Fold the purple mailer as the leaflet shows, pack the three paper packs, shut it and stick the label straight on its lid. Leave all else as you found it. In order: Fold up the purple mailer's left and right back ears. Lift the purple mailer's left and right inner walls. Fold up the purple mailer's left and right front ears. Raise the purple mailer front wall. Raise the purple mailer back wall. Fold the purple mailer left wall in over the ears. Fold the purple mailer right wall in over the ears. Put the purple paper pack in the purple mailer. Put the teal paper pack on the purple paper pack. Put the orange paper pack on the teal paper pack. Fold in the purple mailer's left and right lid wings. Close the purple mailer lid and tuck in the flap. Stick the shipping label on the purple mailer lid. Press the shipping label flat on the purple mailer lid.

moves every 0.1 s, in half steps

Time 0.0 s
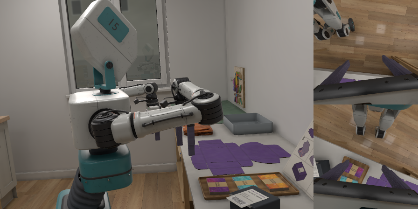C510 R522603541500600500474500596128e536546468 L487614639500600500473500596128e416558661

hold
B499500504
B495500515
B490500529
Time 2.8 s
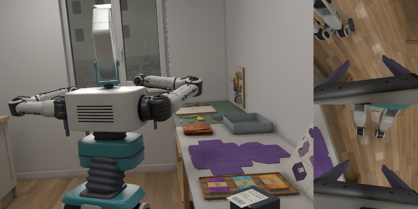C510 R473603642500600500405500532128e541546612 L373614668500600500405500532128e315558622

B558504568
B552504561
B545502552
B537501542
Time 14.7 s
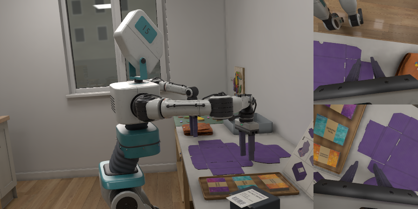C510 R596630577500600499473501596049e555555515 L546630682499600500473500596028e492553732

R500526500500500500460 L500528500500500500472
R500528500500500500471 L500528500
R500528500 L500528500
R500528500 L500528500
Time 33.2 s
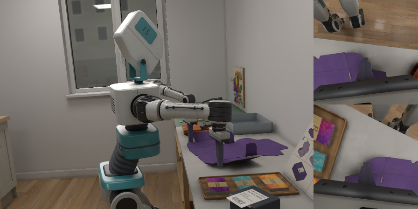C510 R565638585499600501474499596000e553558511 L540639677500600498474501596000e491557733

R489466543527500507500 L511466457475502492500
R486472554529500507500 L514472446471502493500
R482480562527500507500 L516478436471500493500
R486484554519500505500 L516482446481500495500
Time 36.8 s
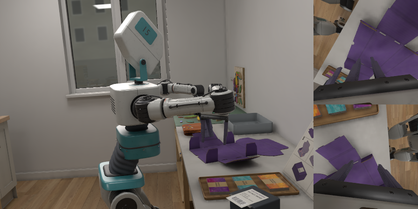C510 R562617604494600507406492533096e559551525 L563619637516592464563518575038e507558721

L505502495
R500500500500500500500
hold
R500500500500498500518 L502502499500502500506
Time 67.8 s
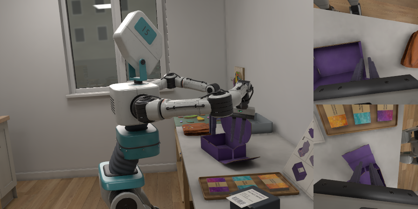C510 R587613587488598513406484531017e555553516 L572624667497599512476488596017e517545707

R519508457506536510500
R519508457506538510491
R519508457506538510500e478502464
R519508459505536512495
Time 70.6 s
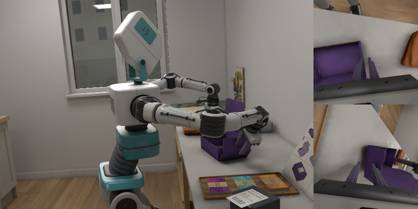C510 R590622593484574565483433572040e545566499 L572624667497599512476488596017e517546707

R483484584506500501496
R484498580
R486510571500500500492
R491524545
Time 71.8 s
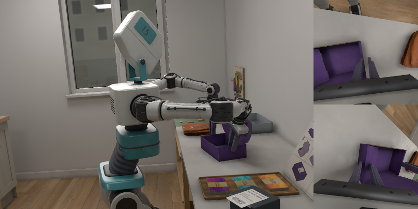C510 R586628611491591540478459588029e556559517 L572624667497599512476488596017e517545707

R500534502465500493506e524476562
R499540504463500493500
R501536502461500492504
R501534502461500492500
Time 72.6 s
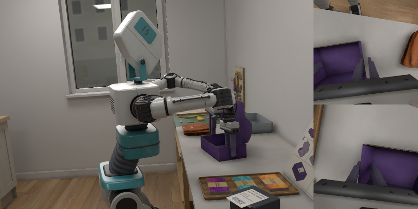C510 R586638611503599490476511596040e563552548 L572624668497599512476488596017e517545707

R506508491492502498490
R504504493
R503504495500500500490
R504504493502500500490
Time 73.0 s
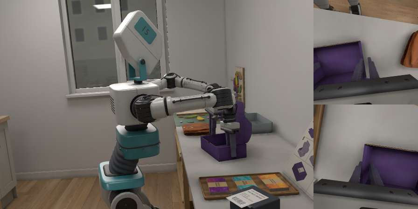C510 R586638610503600492476509597026e563552547 L572624667497599512476488596017e517545707

R503504495506500501490
R503506495510500502490
R503506495511500505490
R503506495505500503492
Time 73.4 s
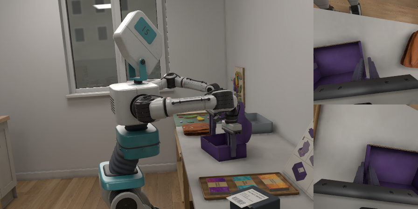C510 R586638609500600500476500597013e562554540 L572624668497599512476488596017e517545707

R503508497500502500493
R502508499498502500495
R502508500498500500495
hold
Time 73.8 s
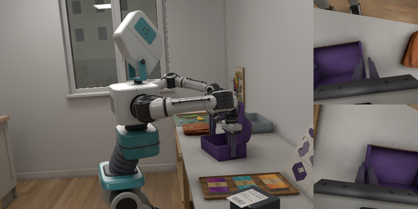C510 R586638609500600500476500597009e562554540 L572624668497599512476488596017e517545707

hold
R502514500500500502505
R502522500
R502528500e501508504
R502534500e501510504
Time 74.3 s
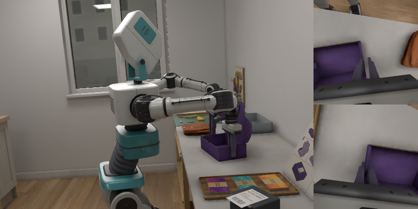C510 R586638609501600500476500597010e562554540 L572624668497599512476488596017e517545707

R502534500e501510504
hold
R500528500500502502500
hold
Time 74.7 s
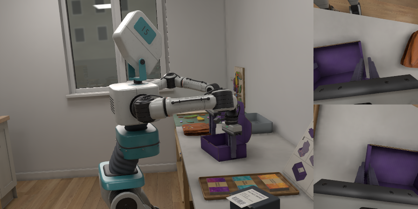C510 R587639609501600500476501597010e563553541 L572624668497599512476488596017e517545707

hold
R500518500
R500510500500500502510
R500508500500500502509
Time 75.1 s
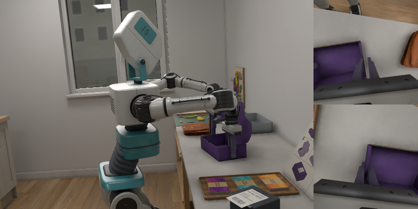C510 R587639609501600500476501597009e562553541 L572624668497599512476488596017e517545707

hold
hold
R504496501
R502466500
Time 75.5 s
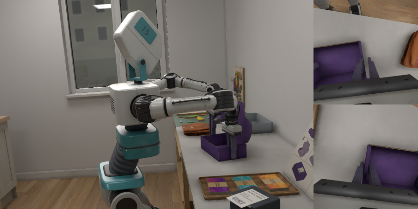C510 R586639609500600499476501597018e563554541 L572624668497599512476488596017e517545707

R502434500
R502420500494500499500
R502426499488500499500
R505454489484500498500
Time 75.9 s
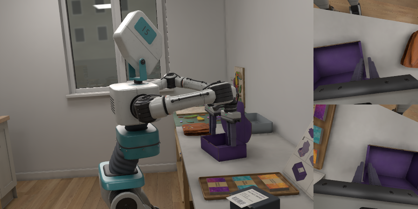C510 R586622608502600494476506597018e562546541 L572624668497599512476488596017e517545707

R507486481484500498500e497478520
R508512485490500498500
R505528497496500499500
R502536500
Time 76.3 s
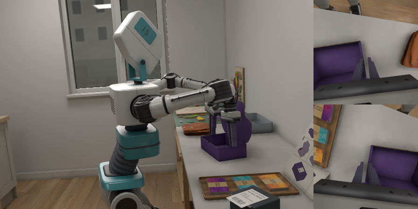C510 R587623606503599488477512596018e561544544 L572624668497599512476488596017e517546707

R502538500
R502540499
R503538497
hold
hold
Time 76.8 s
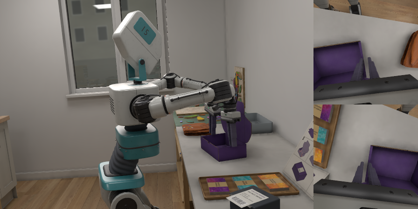C510 R587624606504599489476512596017e562545544 L572624668498599512476488596017e517546707

R503502497500500502500 L503494503500502502500
R501468494501498502500 L503468505498504501500
R487444476502484500500 L492454508496516499500
R468438455502470500503 L472454513496528499506e474474529
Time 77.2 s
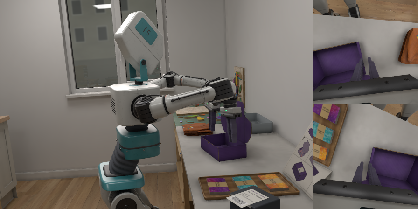C510 R586618604503599490471511595018e561542540 L571618669498599510481489598018e515543709

R464460437501464502500 L468462519496534501500e466476535
R467480428503464505518e476488416 L474464522495534503513
R466496421501464504500 L477464525495534503500
R465502419501462502523 L480464530496534501507
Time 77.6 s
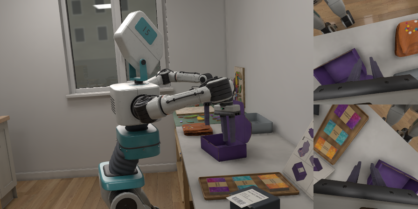C510 R577612587504600493443508582046e555540522 L565609674499600507511493599039e508539717

R466504421501462502500 L483466533496534501500
R468506422501464504514 L487464534496534501505
R467506419501464504500 L487464534496534501500
R467506419501464504515 L489466534496534501500
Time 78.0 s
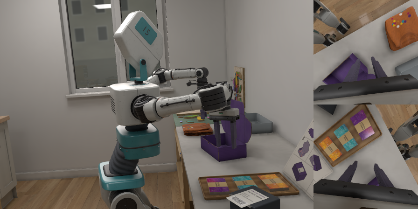C510 R570613569504600496422505563075e546544503 L562601682501600503536497593044e501538723

R466506421501464502500 L489466536496534501500
R466506421500464502514 L490466532496530501500
R466504421499462504500 L493480519498518501500
R468504422501462504503
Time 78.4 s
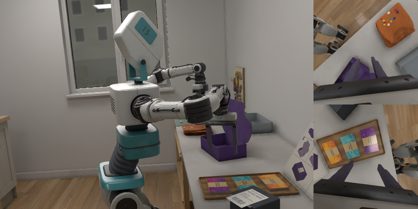C510 R564613554503600498409504542095e531550487 L560595687500600500552500585044e496538726

R469506420501464504500
R466506421501464502500 L500502500
R466506421501462502500
R469504426500464502500
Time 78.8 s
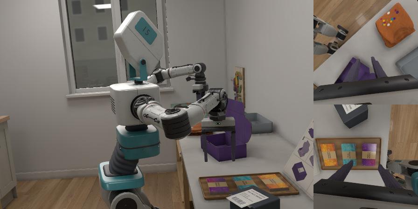C510 R555615534501600500401501512098e511558476 L560595687500600500552500585044e496538726

R481504454500478502500
hold
hold
hold
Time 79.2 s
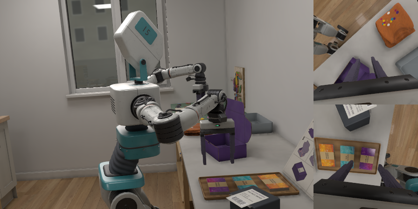C510 R554615531501600500400501505098e505561474 L560595687500600500552500586044e496538726

L500500500
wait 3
L498498500
hold
L500500500
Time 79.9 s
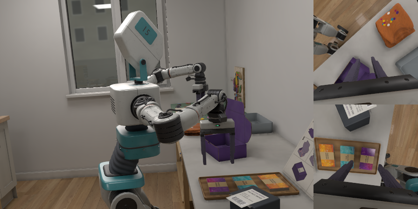C510 R554615531501600500400501505098e505561474 L560595687500600500552500585044e496538726

hold
R498516501500500500495
R495546503
R493566502500500500492
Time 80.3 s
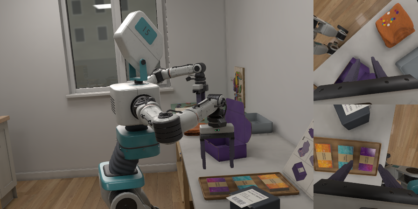C510 R553620531501600500400501505098e505561474 L560595687500600500552500585044e496538726

R493572502
R495572503500498500500
R498572501
R500560500
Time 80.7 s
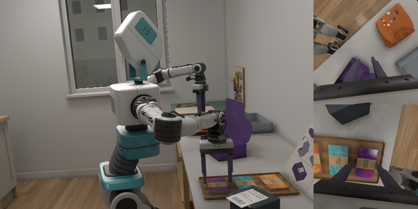C510 R552638531500600500400500504090e504561474 L560595687500600500552500585044e496538726

R500536500
R500516500
R500506500
hold
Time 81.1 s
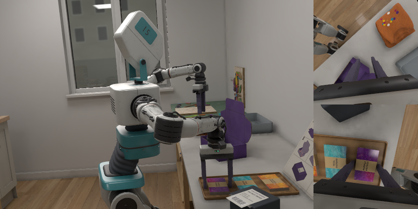C510 R552641531500600500400500504090e505561474 L560595687500600500552500585044e496538726

hold
R500500500500500500481
hold
hold
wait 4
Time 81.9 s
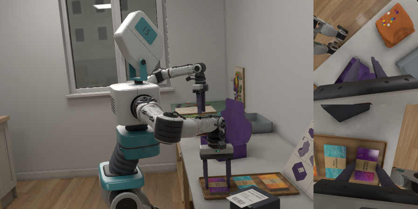C510 R552641531500600500400500504076e505561474 L560595687500600500552500585044e496538726

hold
hold
hold
R500498500
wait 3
R500486500
R500468502
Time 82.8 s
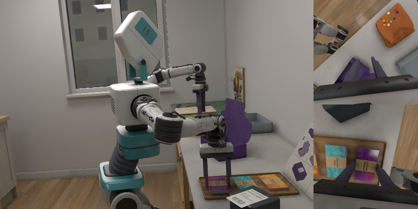C510 R552639531500600500400500504076e505561474 L560595687500600500552500585044e496538726

R501438511
R508418525
R527428548500498500500
R544452569500494500500
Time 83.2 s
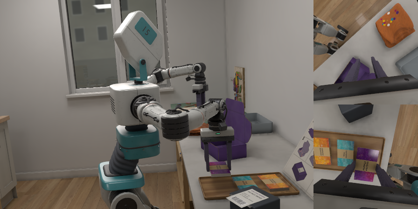C510 R556624539501600500400501503076e511559476 L560595687500600500552500585044e496538726

R554470582500490500500
R556480587500490500500
R558482587500490500500e593468565
R558482587500490498500
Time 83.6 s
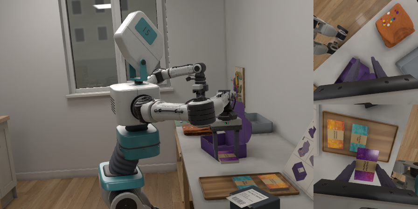C510 R567620555500600499400500497076e534553489 L560595687500600500552500585044e496538726

R556482589502490499500
R549486591502488499500
R536488594500488498500
R524492599500490498500
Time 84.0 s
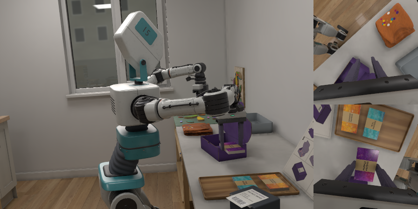C510 R578616578500600499401500487076e549549506 L560595687500600500552500585044e496538726

R511496604500490498500
R501498603502490500500e539488588
R496498604502490500500e532488586
R496498604502490499500e526492591
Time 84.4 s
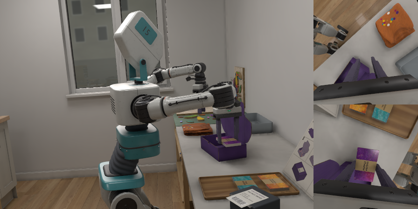C510 R579616601500600500402500480076e559546526 L560595687500600500552500585044e496538726

R494500604500492498500e521496596
R494500604e515500597
R496504604502498499500e508504597
R497514600e502508598
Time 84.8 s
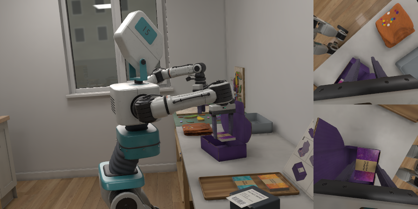C510 R578616621500600500403500477076e562546548 L560595687500600500552500585044e496538726

R498540582
R499570562
R503590538
R504596517
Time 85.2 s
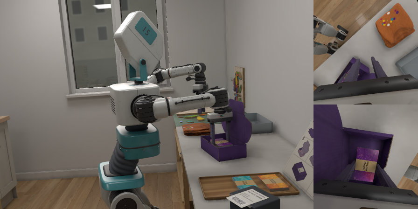C510 R578632636500600500403500477076e562554563 L560595687500600500552500585044e496538726

R503570503e501532513
R502538499
R500516498500500500500
R500510498
